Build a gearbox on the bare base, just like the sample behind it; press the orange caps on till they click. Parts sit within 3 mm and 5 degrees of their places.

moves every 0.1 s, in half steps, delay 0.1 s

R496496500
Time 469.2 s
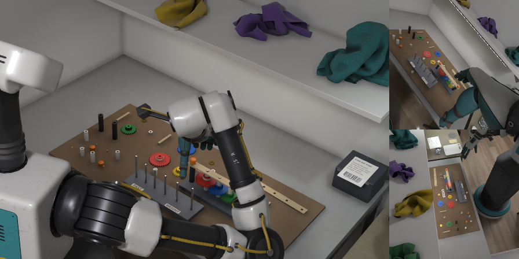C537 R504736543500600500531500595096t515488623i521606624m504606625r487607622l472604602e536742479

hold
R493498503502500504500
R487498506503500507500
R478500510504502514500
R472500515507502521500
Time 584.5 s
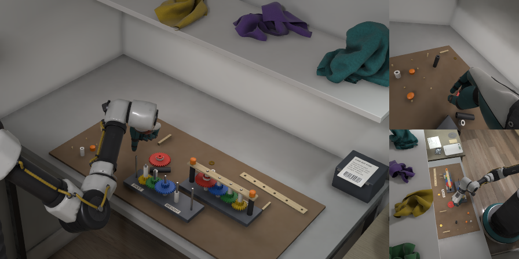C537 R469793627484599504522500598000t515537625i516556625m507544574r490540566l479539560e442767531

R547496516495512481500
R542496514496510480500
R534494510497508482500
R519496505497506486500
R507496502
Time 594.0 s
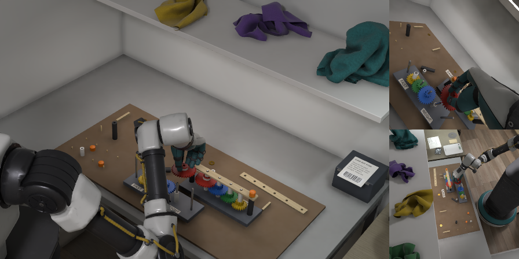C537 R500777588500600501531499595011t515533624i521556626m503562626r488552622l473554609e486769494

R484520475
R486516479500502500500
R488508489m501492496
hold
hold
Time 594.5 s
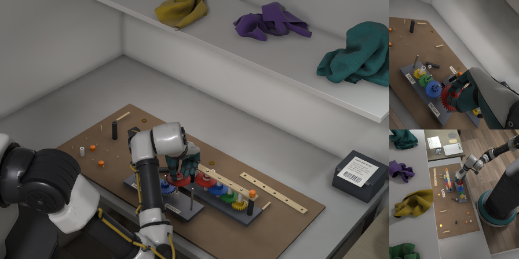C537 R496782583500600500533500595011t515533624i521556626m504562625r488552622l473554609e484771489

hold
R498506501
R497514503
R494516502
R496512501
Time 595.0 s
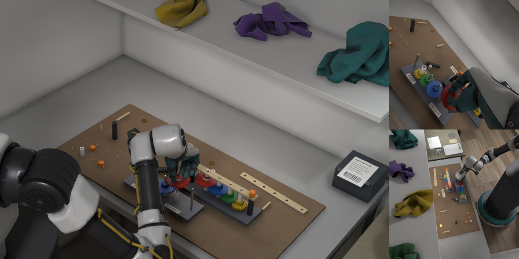C537 R496784584500600500533500595011t515533625i521556626m504562625r488552622l473554609e482772490

R498514501
R498518499
R498518499
R498518499
R498514501
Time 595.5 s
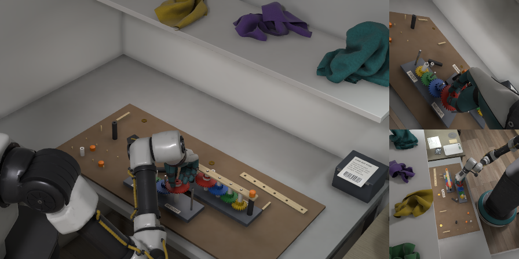C537 R496789584500600500533500595011t515533625i521555626m504562625r488552622l473554609e480774488

R498510499
R498504499502494499500
R498502499502488499500
R498500499500484500500
R498500499500484500500
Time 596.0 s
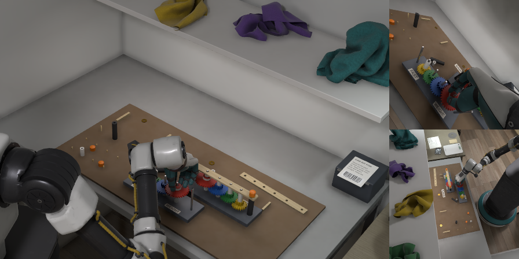C537 R496792584500600501527499596011t515532625i521555626m504562625r488552622l473554609e481773486

R498500499500484500500
R498500499500484500500
R498500499500484500500t500513496i499496498
R498500499500484500500
R498496499500484500500
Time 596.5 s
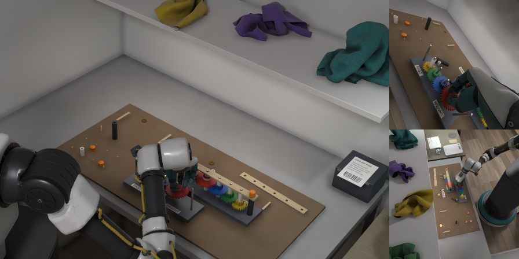C537 R496793584500600500513500599011t515533625i521555626m504562625r488552622l473554609e487769483

R498498499500486500500
R498502501
R496504501500502500500
R496502501
hold
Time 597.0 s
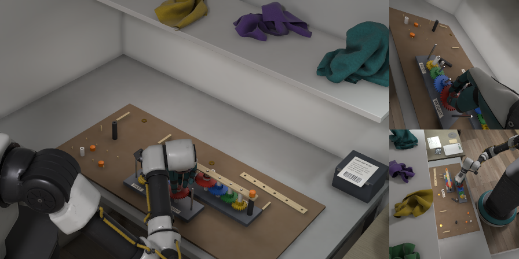C537 R496794584500600500506500600011t515533624i521556625m504562625r488552622l473554609e487768483

hold
Rt500506498i500497499m500496498
Rt500499500i500499500m500499500
Rt500498500i500502500m500502500r500502500l500502500
Rt500497500i500504500m500504500r500505500l500505500
Rt500492500i500514500m500510500r500511500l499513500
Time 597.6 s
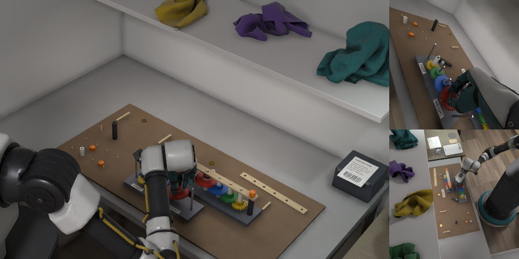C537 R496794584500600500506500600015t515530625i521557626m504563625r488553622l473555609e487768483

Rt500493500i500512500m500508500r500515500l500514500
Rt500497500m500502500
Ri500502500l501506500
hold
Rl500501500
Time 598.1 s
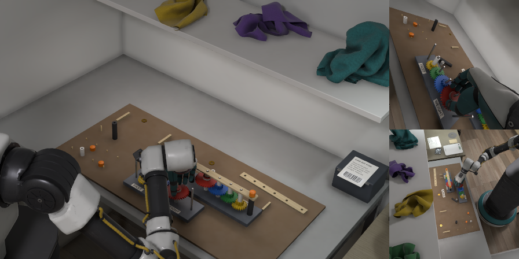C537 R496794584500600500506500600030t515525625i521569626m504569625r488569622l473571609e487768483

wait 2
R498484499
R498464501
R494450508
R491450519500498500500
R489462528
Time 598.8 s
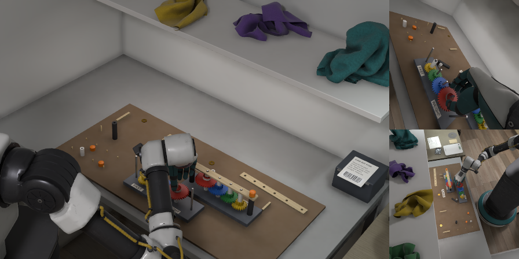C537 R496787585500600500506500600030t515525625i521569626m504569625r488569622l473571609e489767487

R489478532500496500500
R491488526
R493494512
hold
hold
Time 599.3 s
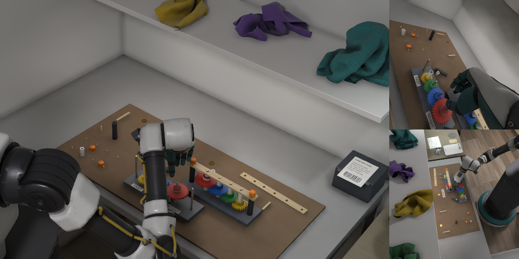C537 R494783591500600500504500600030t515525625i521569626m504569625r488569622l473571609e485770495

hold
hold
R498496501
Rt500496501i500505501m501496498r500499499
Rt500485502i498517502m501483486r500488493l501494498
Rt500473500i496528500m502477470r501474476l505477488
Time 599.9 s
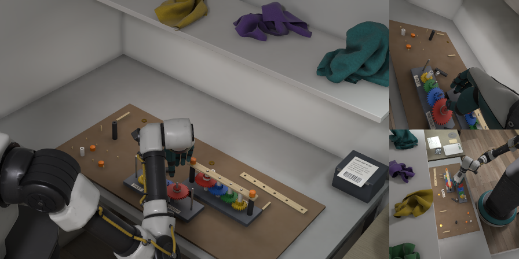C537 R494783591500600500504500600032t515522625i521573626m504566623r488568621l473571609e485770495

Rt500470498i495529497m502481460r502473456l507468469
Rt500478497i496519496m502492467r501485459l504478459
Rm500498484r501498473l501493467
Rm500500492r500501489l500500485
Rr500501496l501500497
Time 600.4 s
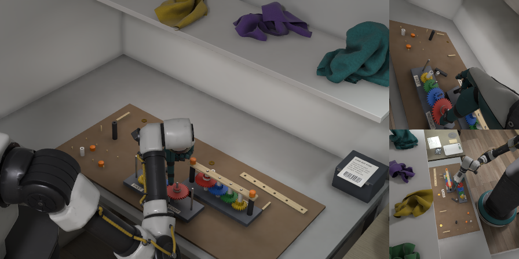C537 R494783591500600500504500600071t515489623i515606624m506543578r490540570l478539564e485770495

R497496503t500510501i500495501r500500498l501500496
R492494523499498498500t500516501i500489501
R487492548499496498500t500514501i500486501l500500497
R478498567500494500500t500512500i500486500
R474508576500492500500t500513500i500486500
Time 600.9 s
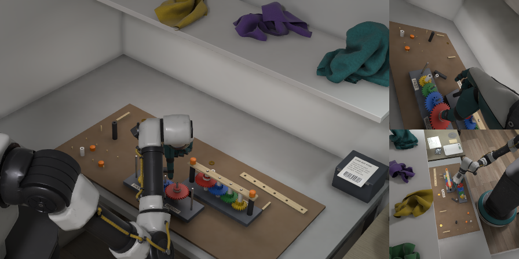C537 R493782598500600500502500600049t515504625i515592625m506543574r490540567l479539560e476772508

R476524574499492498500t500513500i500487500
R478536567499494498500t500512500i500487500
R484544551502496499500t500509500i500488500
R490544536502498499500t500508500i500496500
R492542523502498499500t500502500i500496500
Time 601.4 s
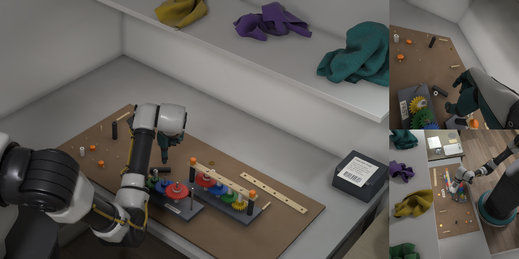C537 R488792615500600499496501600021t515521625i515572625m506543574r490540567l479539560e463772523

R494534514t500503500i500497500
R495520506t500502499i500495499r500500499
R496504501t500502500i500498500
Rt500504499i500497499
Rt500499500i500502500
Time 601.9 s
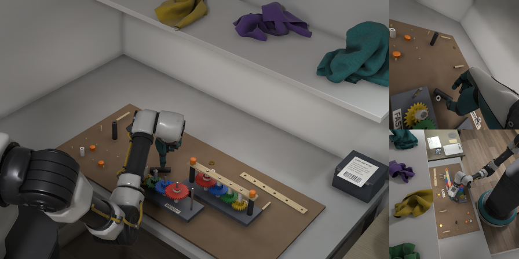C537 R487798618500600500496500600014t515527624i516567625m506543574r490540566l479539559e461772524

Rt500504499i500497499m500500499
Rt500498501i500503501m500501500
R499496498t500504500i500498500
Rt501508498i501493499m500500497r500500497l501500498
R499496498t500498500i499500500m500500501r500501500l501500500
Rm500500501l500500501
Rr500500502
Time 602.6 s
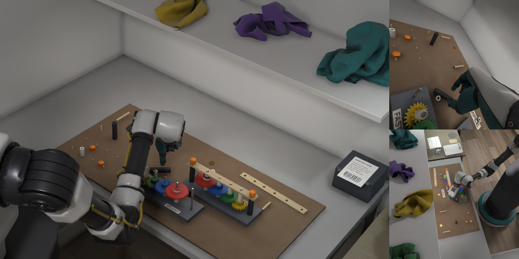C537 R487798618500600500496500600010t515529624i516566625m506544573r490540565l479539559e461772524

hold
R498504499
R497518497
R497530497
R498532499
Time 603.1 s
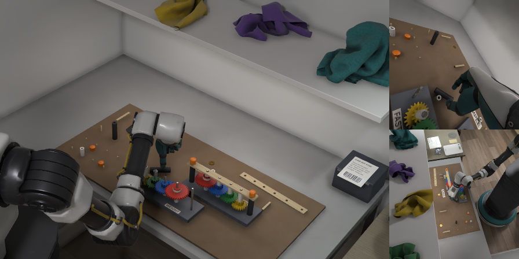C537 R487801618500600500496500600016t515525624i515568625m506544574r490540566l478539560e461773523

R498526499
R498518499
R498510499
R498504499
hold
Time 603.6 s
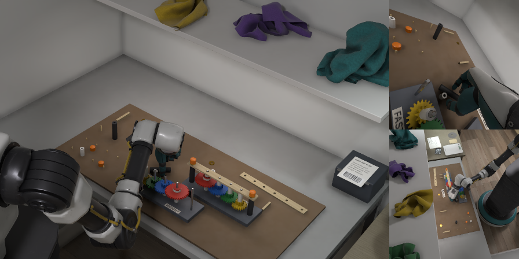C537 R487807618500600500496500600016t515525624i515568625m506544574r490540566l478539560e460774522

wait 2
Rt500505500i500496500
hold
Rt500505500i500496500
Rt500504500i500496500
Rt500504500i500496500
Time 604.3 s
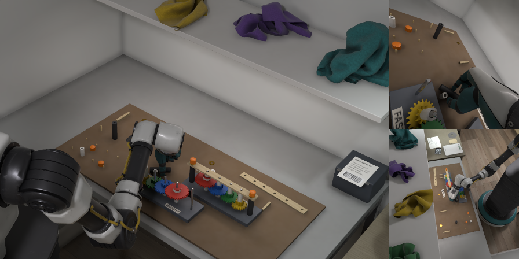C537 R487807618500600500496500600008t515531624i515564625m506544574r490540566l478539560e460774522

Rt500504500i501496500
Rt500504500i501496500
Rt499500500i499500500
Rt500504499i500496499m500500499r500500499l501500499
Rt501507498i501493498m500500497r500500497l501500497
hold
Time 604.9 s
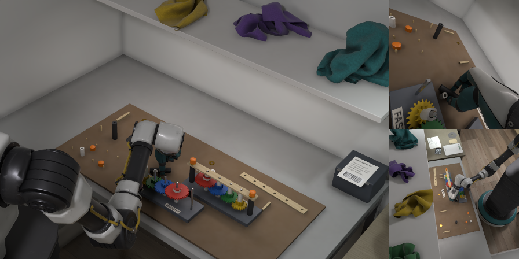C537 R487807618500600500496500600004t515534624i515561625m506544573r490540566l479539559e460774522

Rt501507498i501493498m500500497r500500497l501500497
Rm500500497r500500497l501500497
Rm500500497r500500497
Rm500500497r500500497l500500498
R498486499
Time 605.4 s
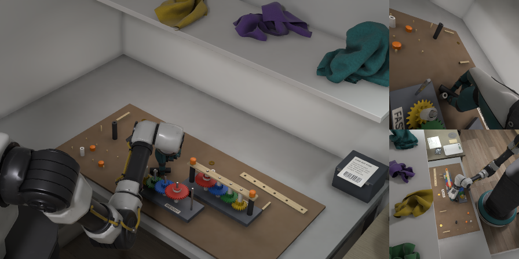C537 R487807618500600500496500600003t515534624i516560625m507544568r490540560l479539554e460774522

R498468499m500500497r500501498l500501499
R497462503499504498500
R495476512499514498500
R489492520500524500500m500500499r500501499l500501499
R486500525500532500500
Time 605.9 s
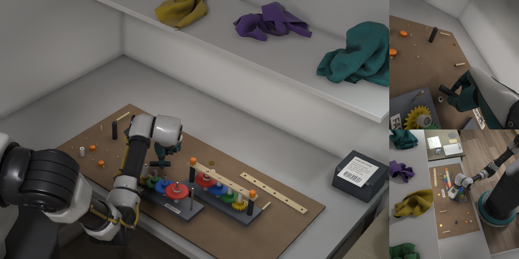C537 R486802621500600500506500600003t515534624i516560625m507544565r490541559l479540553e457773525

R487504527500534500500
R489502528500534500500r499501499
R490504524499532498500
R490502524501530498500
R489502520502526499500
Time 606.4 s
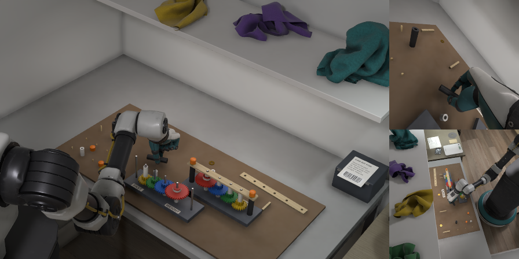C537 R484804628500600499535501594003t515534624i516560625m507544565r490542557l478541552e448771532

R492500515500520500500
R495504510499514498500
R495512506499508498500
R496512501
R498504499
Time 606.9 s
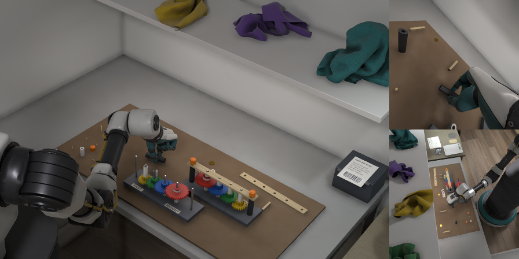C537 R483807631500600499546501589003t515534624i516560625m507544565r490542557l478541552e445769535

R499498498502500499500
hold
hold
Rt500503499i500496499
Rt500499500i500499500
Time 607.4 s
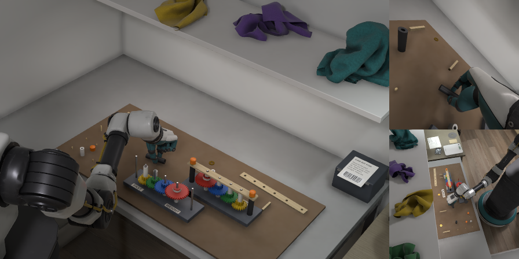C537 R483807631500600500546500589003t515534624i516560625m507544565r490542557l478541552e445769534

Rt500498500i500502500
Rt500496500i499504500
Rt500492500i499508500m500500502r500500502l500500502
Rt500493500m500501504r500498503l500500503
Rt500496500i500504500m500500504r500499506l500499503
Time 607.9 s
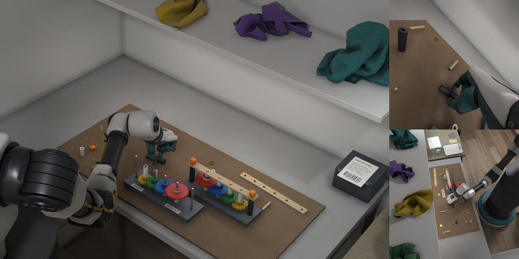C537 R483807631500600500546500589015t515526624i515567626m507544567r490541559l478541554e445769534

Rm499500504l500500503
Rr500500504l500500502
Rm500500502
Rm500500502r500500502l501500501
Rm500500502
Rm500500502l500500501
Rm500500502l500499501
hold
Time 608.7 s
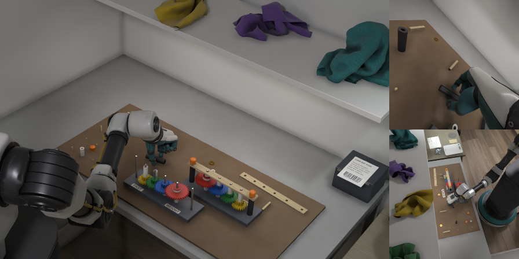C537 R483807631500600500546500589016t515525624i515569626m506544573r490540566l478540558e445769534

R496496499497500497500
R496494499494500487500m500500501l501500501
R492492500490500480500
R490492503488500474500l501499501
R490494503485500471500
R490496501485500469500
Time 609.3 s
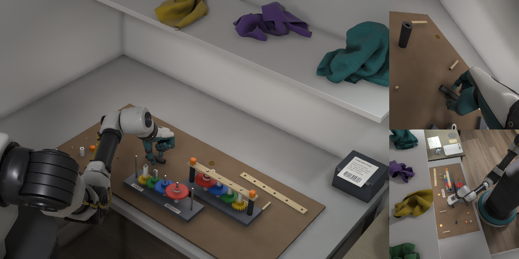C537 R482807631516598492546500589016t515525624i515569626m506544574r490540566l479539560e439767538

R488496503485500469500
R488498503485498469500
R488498503484498467500
R488500501484500467500
R488502501485500469500
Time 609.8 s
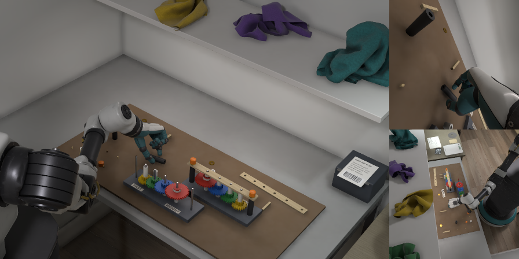C537 R481806631543588478545501589016t515525624i515569626m506544574r490540566l479539560e433763543

R490502501487500470500
R492502500488500474500
R492502502489498478500
R494502502490498480500
R494502500493500483500
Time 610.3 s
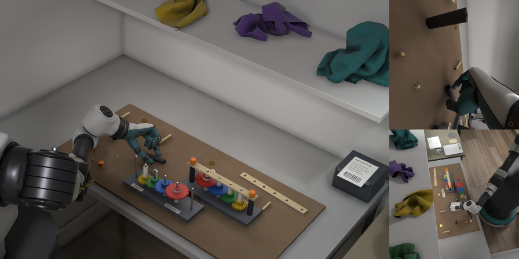C537 R480807632562572468545501589016t515525624i515569626m506544574r490540566l479539560e431757548

R495498497497500488500
hold
hold
hold
R494498500500502500500
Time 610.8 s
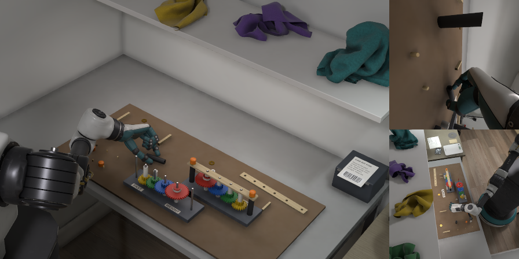C537 R479808632567566467545500589016t515525624i515569626m506544574r490540566l479539560e431756549

R491498498500504500500
R491496498
R495496497
hold
hold
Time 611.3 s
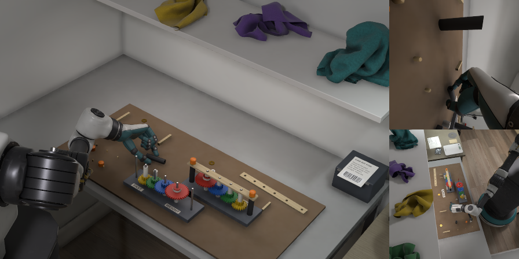C537 R478808632566567465546500589016t515525624i515569626m506544574r490540566l479539560e430754550

Rt500505500i500494500
hold
Rt500505500i500494500
Rt500504500i501494500
Rt500504500i501494500
Rt500504500i501494500
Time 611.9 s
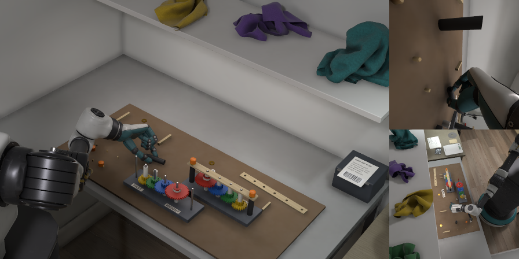C537 R478808632566567465546500589006t515532624i516561626m506544574r490540566l479539560e430754550

Rt500501499i500497499
Rt501505498i501493497m500500499r500500499l500501499
Rt501508498i501492497m500500497r500500497l500500497
hold
Rt501508498i501494498m500500497r500500497l501500497
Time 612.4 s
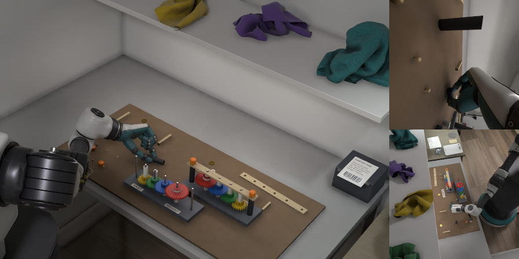C537 R478808632566567465546500589004t515532624i516558625m506544572r490540564l479539558e430754550

Rm500500497r500500497
Rm500500497l501501498
R499492498i501493498m500500497r500500497l500500498
R499476496
R497460497m500500497r500501498l500501498
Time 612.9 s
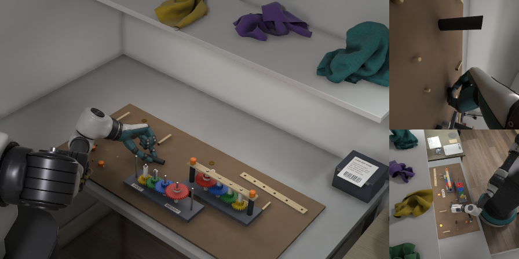C537 R478807632566567465546500589004t515533624i516559625m506544568r490540560l479539554e430755550

R496450499502500506500
R498452499505500511500
R498468499510500520500m500500498r500501499l500501499
R498484501514500527500
R498490501515500531500
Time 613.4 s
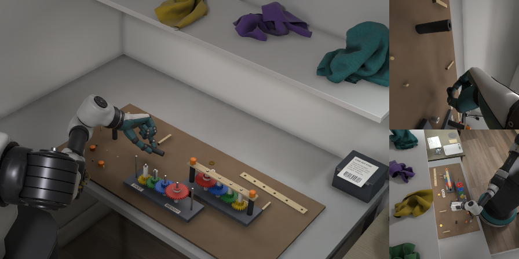C537 R478798632558576469546500589004t515533624i516559626m507544565r490541558l478541552e429759546

R496492501515498531500
R496492501515498531500
R498494501516498533500
R498492501516500533500
R496494501516500533500
